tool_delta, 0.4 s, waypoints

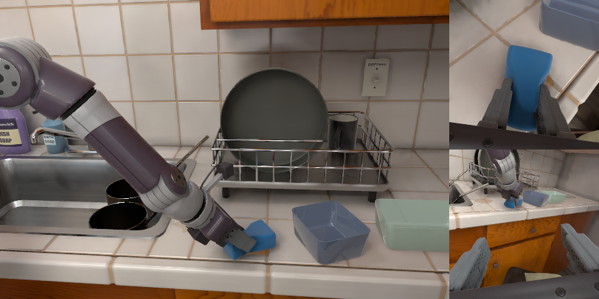R -251 363 265, 68 7 73, 70 -35 -62, 94. L 20 443 629, 58 72 38, 48 7 -87, 33. Camera 472, -1 37 93, 100 3 0

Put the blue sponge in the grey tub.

R499501499500500500500 L514523514496500504497
